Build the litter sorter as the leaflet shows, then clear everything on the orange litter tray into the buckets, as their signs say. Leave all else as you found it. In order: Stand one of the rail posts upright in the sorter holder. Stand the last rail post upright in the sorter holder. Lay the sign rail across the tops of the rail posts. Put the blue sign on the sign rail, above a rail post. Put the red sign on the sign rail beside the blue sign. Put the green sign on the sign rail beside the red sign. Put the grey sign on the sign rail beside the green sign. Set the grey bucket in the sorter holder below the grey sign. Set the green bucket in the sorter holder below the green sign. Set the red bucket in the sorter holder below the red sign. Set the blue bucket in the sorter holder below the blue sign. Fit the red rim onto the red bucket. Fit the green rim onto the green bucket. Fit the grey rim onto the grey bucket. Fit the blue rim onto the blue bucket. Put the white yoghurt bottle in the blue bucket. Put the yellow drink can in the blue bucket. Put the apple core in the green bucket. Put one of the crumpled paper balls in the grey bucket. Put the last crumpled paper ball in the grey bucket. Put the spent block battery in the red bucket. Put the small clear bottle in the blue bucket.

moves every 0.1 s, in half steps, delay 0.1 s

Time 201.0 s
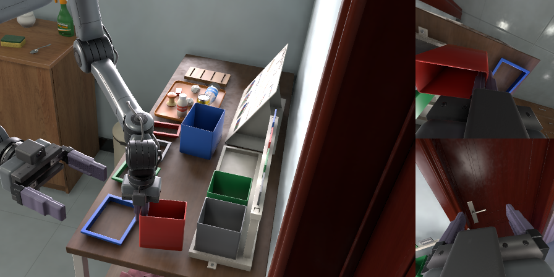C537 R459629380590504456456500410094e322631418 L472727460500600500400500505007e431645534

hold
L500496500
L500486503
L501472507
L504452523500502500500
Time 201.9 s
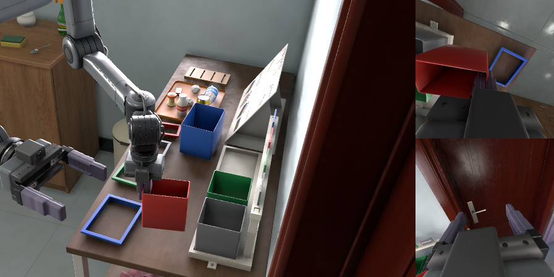C537 R459629380590504456456500410094e322631418 L474713470500600498400500507007e421645540

L521454613497508497500
L526472616497508497500
L530490618497508497500
L533510615497510497500
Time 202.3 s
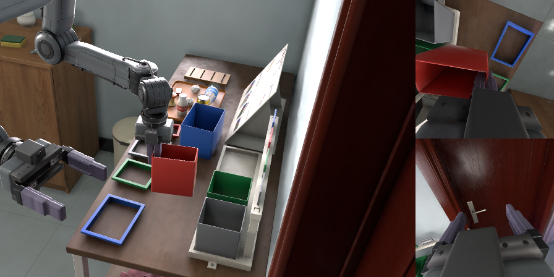C537 R459629380590504456456500410094e322631418 L479703494502600496401502512007e403643540

L532530614496510498500
L531548609496508498500
L528558599497508497500
L521560581497506497500
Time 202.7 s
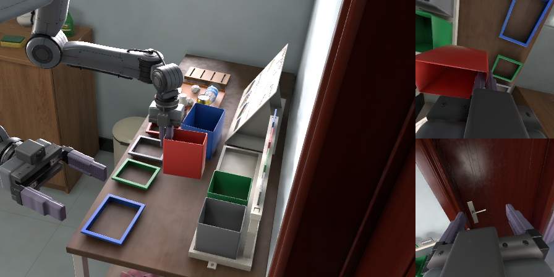C537 R459629380590504456456500410094e322631418 L485709519502600492402504519007e400642534

L516556557499504498500
L522548523
L535538502
L557522487499500498500e554506505
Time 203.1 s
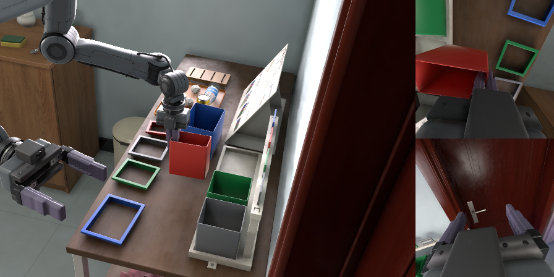C537 R459629380590504456456500410094e322631418 L490721532503600491403505523007e407643545

L574510483e568508491
L584504479
L584502482
L581502482
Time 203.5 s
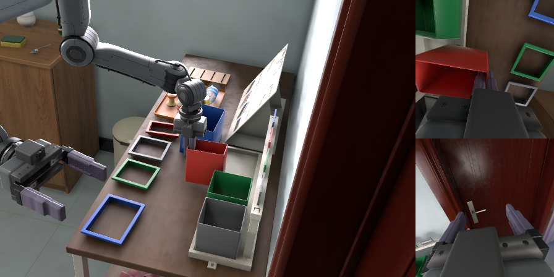C537 R459629380590504456456500410094e322632418 L505725528503600491403505523007e422645545

L577502480
L563500484
L544500490
L526502494
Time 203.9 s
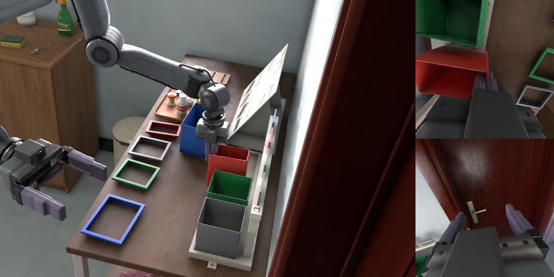C537 R459629380590504456456500410094e322632418 L522726525503600491403505522007e438643544

L516500497
L509498498
hold
L502500499
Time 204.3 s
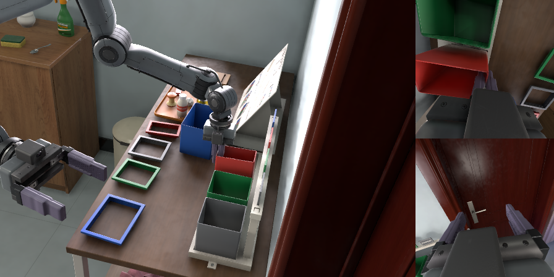C537 R459629380590504456456500410094e322632418 L526726524503600491403505523007e443642543

hold
hold
hold
L500506500
L498512501
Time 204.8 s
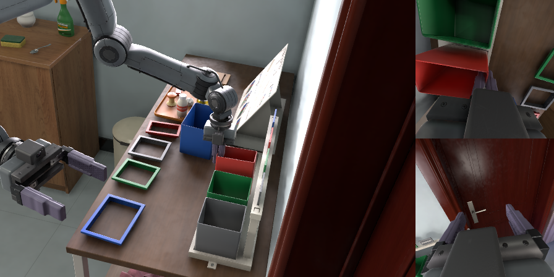C537 R459629380590504456456500410094e322632418 L526726524503600491403505523007e443642543

L498512501
L498512501
L498508504
L496502508
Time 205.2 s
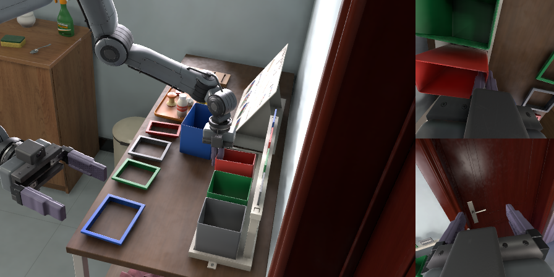C537 R459629380590504456456500410094e322632418 L525729524503600491403505523007e444642544

L497502505506500501500
L500506497511500504500
L502508493514500504500
L503506495511500504500
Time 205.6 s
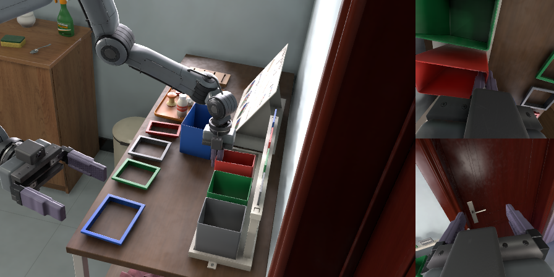C537 R459629380590504456456500410094e322631418 L525730524502600496403503523007e444642545

L502508496507500502500
L502510499
L502512499
L502510496
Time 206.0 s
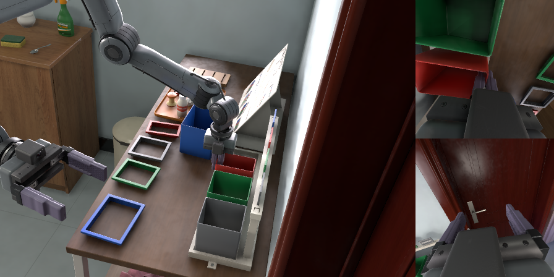C537 R459629380590504456456500410094e322632418 L526732523500600500403500523007e448641544

hold
L500502497
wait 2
L499504498498500501519
hold
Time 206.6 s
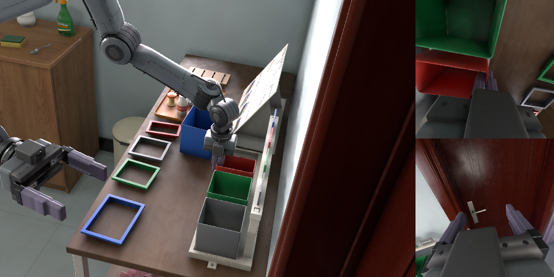C537 R459629380590504456456500410094e322631418 L526733523500600501403500523007e448640544

hold
hold
hold
hold
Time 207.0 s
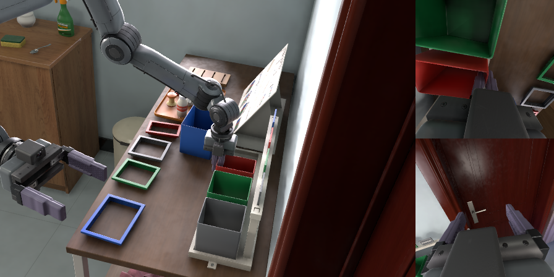C537 R459629380590504456456500410094e322632418 L526733522500600501403500523015e449640544

hold
L500498500
L500492500
L500480500
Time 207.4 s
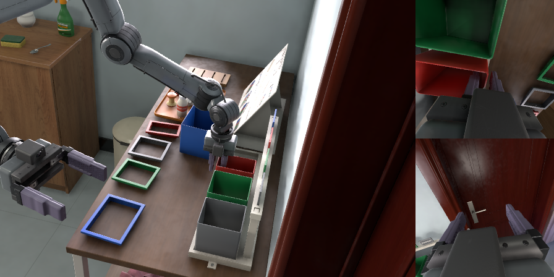C537 R459629380590504456456500410094e322632418 L526733522500600500403500523026e449640544

L502462499
L502444499
L498440501
L495454504
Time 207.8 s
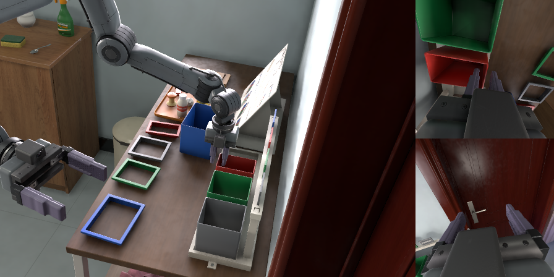C537 R459629380590504456456500410094e322631418 L526724522500600500403500523026e446641544

L490466516
L478468534
L465464555500502500500
L453458575
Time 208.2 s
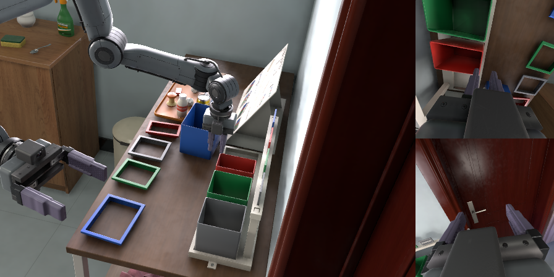C537 R459629380590504456456500410094e322631418 L523715528500600500403500523026e440643542

L447456593500502500503
L447460602501504502500
L452472608501504502500
L458484613501504502500e487500485
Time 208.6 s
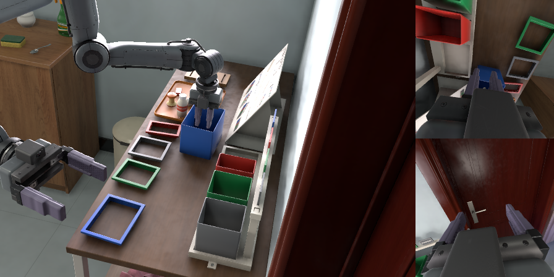C537 R459629380590504456456500410094e322631418 L511706548501600500403501525026e429645537

L464500616501504502500
L469520616501504502500
L476532609500504500500
L480536595
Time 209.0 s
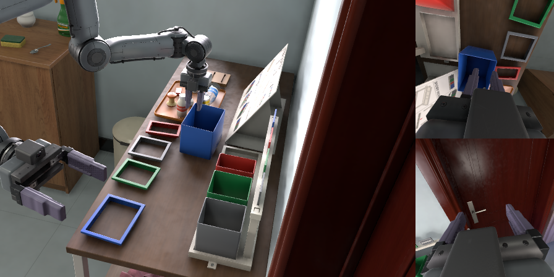C537 R459629380590504456456500410094e322631418 L504708574500600500404500528029e428645538

L485536570500502500500
L490530547
L495522525
L498516507
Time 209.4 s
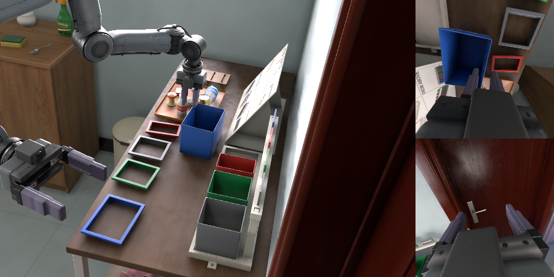C537 R459629380590504456456500410094e322631418 L501715588500600500404500529029e427644551

L500510500
L500506500
hold
hold
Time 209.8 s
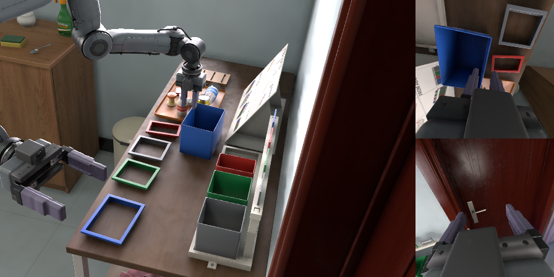C537 R459629380590504456456500410094e322631418 L501717588500600500404500529029e426643553

hold
L500510500
L500522500
L498538501500502500500
L500552503
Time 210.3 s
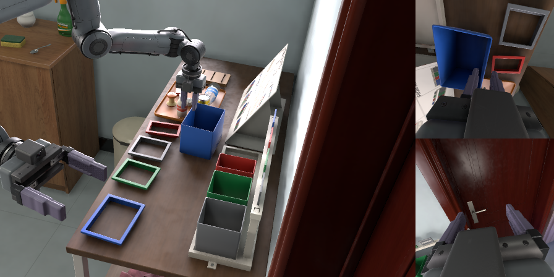C537 R459629380590504456456500410094e322631418 L501719588500600500404500529029e426643555

L497558503
L498552501
L500540500
L500524500
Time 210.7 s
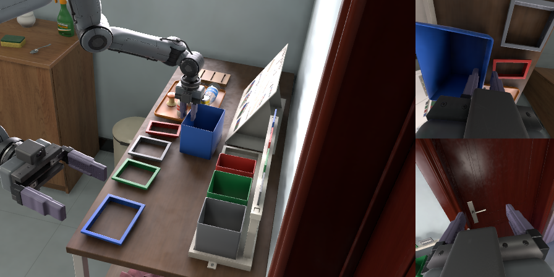C537 R459629380590504456456500410094e322631418 L500731588500600500405500530029e426641562

L500510500
hold
hold
L500500500500500500471
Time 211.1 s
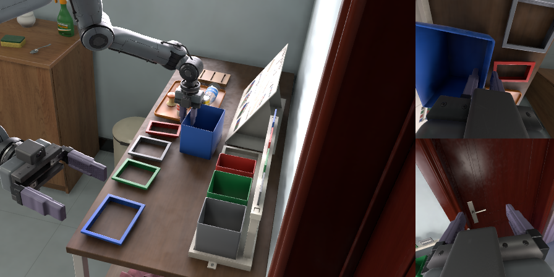C537 R459629380590504456456500410094e322631418 L500735588500600500405500530029e427640563

hold
hold
hold
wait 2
L500498500
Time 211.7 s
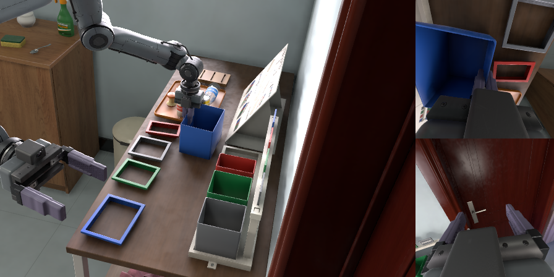C537 R459629380590504456456500410094e322631418 L500735588500600500405500530007e427640563

L500486500
L500472500
L503464500e492506484
L503466500e495506481
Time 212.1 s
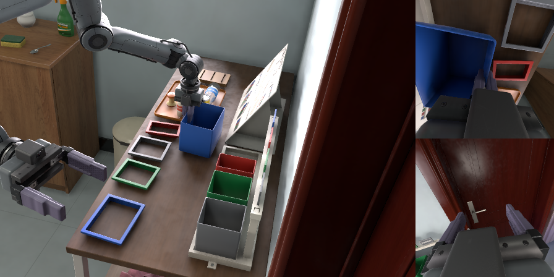C537 R459629380590504456456500410094e322631418 L500733588500600500405500530007e426641562

L502480499
hold
hold
hold
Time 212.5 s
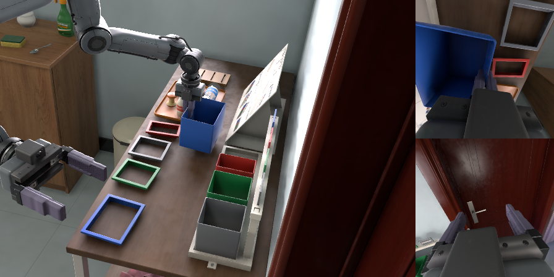C537 R459629380590504456456500410094e322631418 L500727588500600500405500530007e426642559

L502484499
L503468495
L511452475499498498500
L517444452
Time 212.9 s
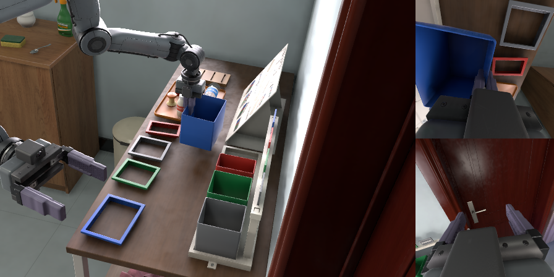C537 R459629380590504456456500410094e322631418 L501723587500600500405500530007e425642558

L526448431497496497500
L534458422496494495500
L545472429495494497500
L560482437495496497500
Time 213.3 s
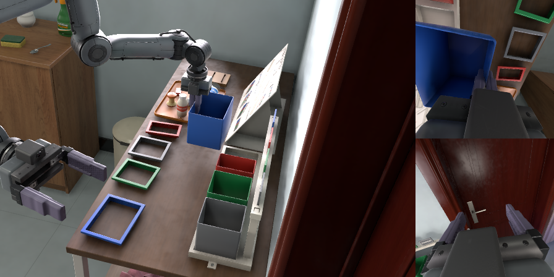C537 R459629380590504456456500410094e322631418 L506713574502600498404502527007e427644545

L585494440497496497500
L602508438497496497500
L591530447
L569550461497498497500
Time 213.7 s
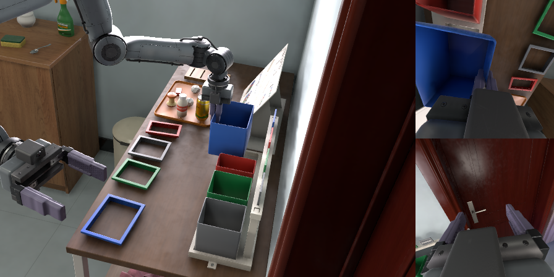C537 R459629380590504456456500410094e322631418 L523712560503600496403504524007e439643546

L537556479e537486519
L516548492e519492510
L504534499
L500518503
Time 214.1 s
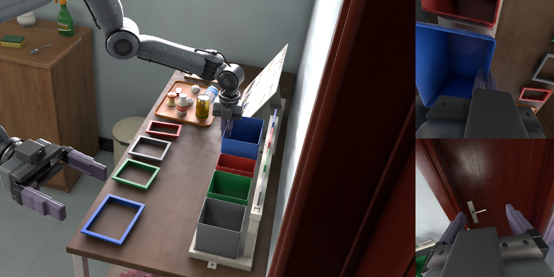C537 R459629380590504456456500410094e322631418 L533724555504600495403505523007e449639550

L500508500
L500504500
hold
hold
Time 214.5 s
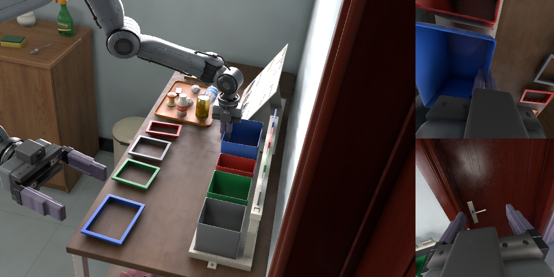C537 R459629380590504456456500410094e322631418 L533726555504600495403505523007e449639551

hold
L500506500
L500512503500500497500
L500514503
L498512501
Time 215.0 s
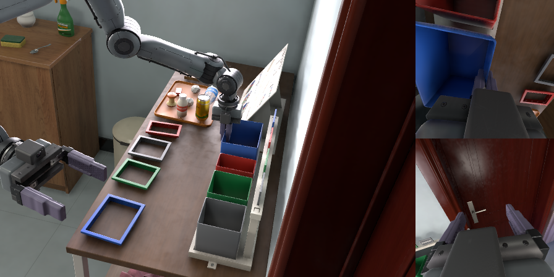C537 R459629380590504456456500410094e322631418 L533727555505600495403506523007e449639552

L498506504
L496500508
L497502505503498503500
L501506502507498505500
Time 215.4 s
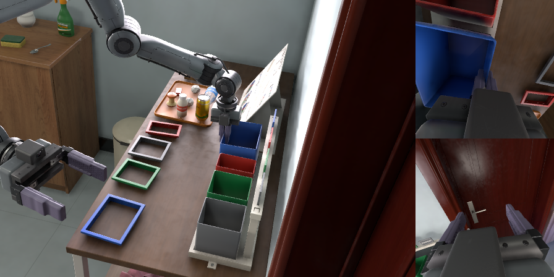C537 R459629380590504456456500410094e322631418 L533729556505600495403506523007e449639552

L504508499507500505500
L503506497507500505500
L503508497
L502510499
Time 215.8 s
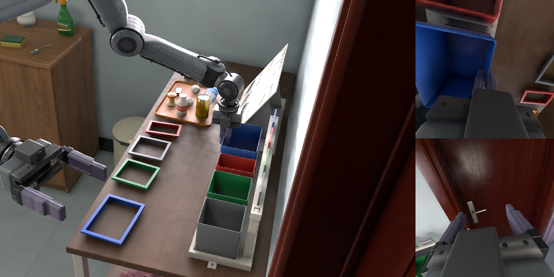C537 R459629380590504456456500410094e322631418 L533731555501600499403501523007e453638552

L502510499
L503510497
hold
hold
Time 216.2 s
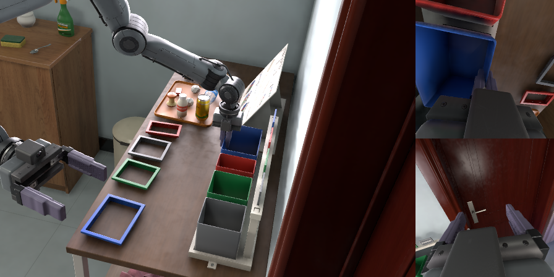C537 R459629380590504456456500410094e322631418 L534733555501600500403501523007e454637552

hold
L499504498500500500519
hold
hold
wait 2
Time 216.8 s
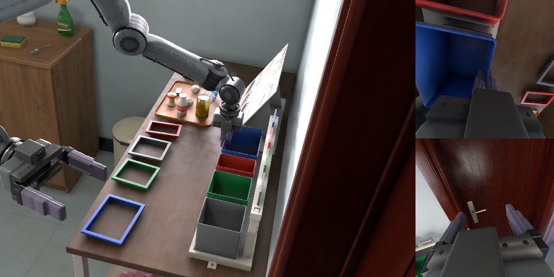C537 R459629380590504456456500410094e322631418 L534733555501600501403501523008e455637552

hold
hold
hold
L500492500
L500480500
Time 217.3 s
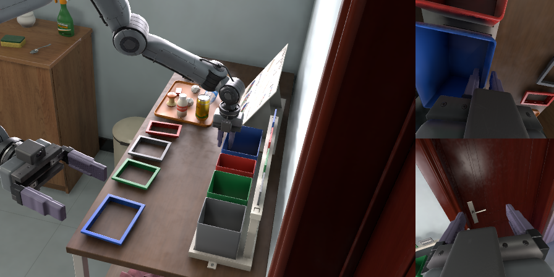C537 R459629380590504456456500410094e322631418 L534734555501600500403501523026e455637552

L500462500
L500442500
L498440501
L497456503
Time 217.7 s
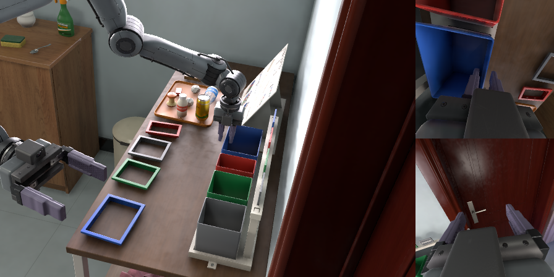C537 R459629380590504456456500410094e322631418 L534725555501600500403501523026e451638552

L485474510
L465484521
L440490537498498501500
L418492552498496501500e427520488
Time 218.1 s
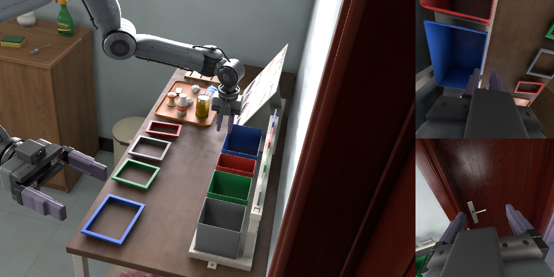C537 R459629380590504456456500410094e322631418 L530718557501600500403501523026e445641551

L403494562e419518484
L396498566501498502500e420512486
L397502570501496502506e427506490
L398510572500496500500
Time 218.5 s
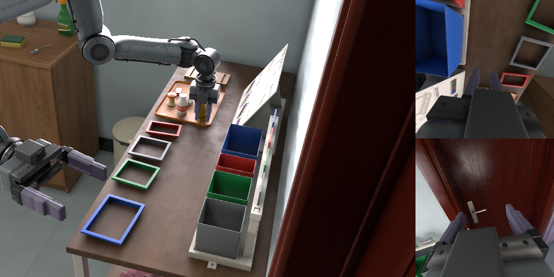C537 R459629380590504456456500410094e322632418 L510716570501600500402501521026e428644548

L400520570500496500500
L401530569501496502500
L407540567501496502500
L410552564500496500500e449488532
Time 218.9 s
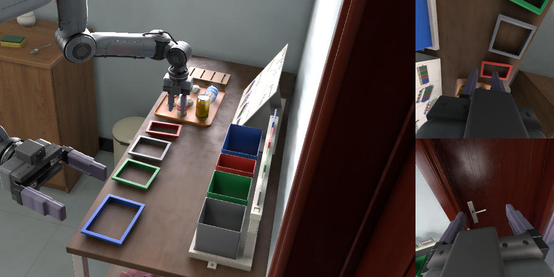C537 R459629380590504456456500410094e322631418 L487721586501600501402500517032e414644549

L417560556500496500500e456486531
L426562543500496500500
L444552533500496500500
L464540522
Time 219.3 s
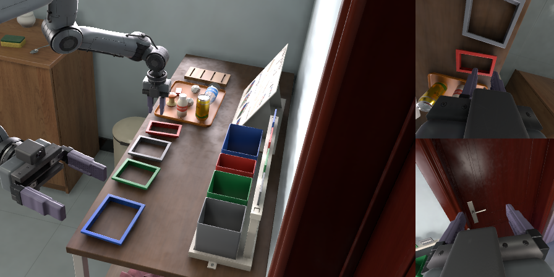C537 R459629380590504456456500410094e322631418 L471731597500600500401500515032e404641556

L483528511
L495518504
L498510501
L500504500
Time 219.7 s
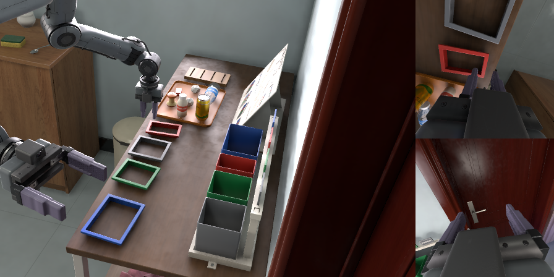C537 R459629380590504456456500410094e322631418 L464740601500600500401500514032e403639560

L500502500
hold
hold
hold
L502512499
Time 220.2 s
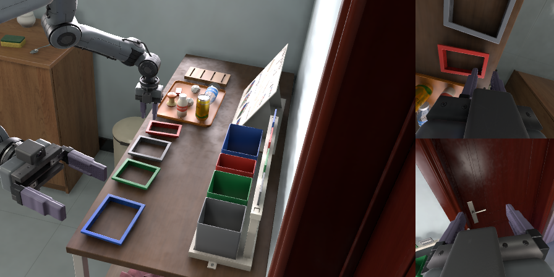C537 R459629380590504456456500410094e322631418 L464741601500600500401500514032e403639560

L500528500
L500546500
L500556500
L500548500
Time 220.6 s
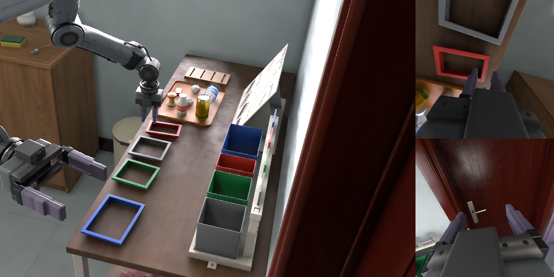C537 R459629380590504456456500410094e322631418 L464747601500600500401500514032e406639562

L500530500
L500514500
L498504501
hold
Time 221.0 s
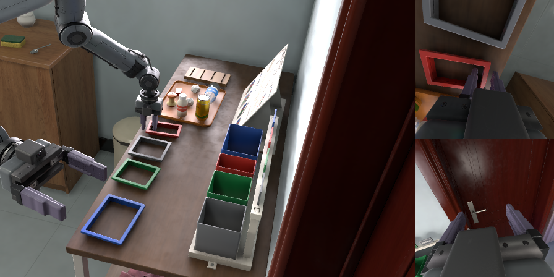C537 R459629380590504456456500410094e322631418 L464754601500600500401500514032e411639564

L500500500501502502468
L500500500
L500500500500500500500
hold
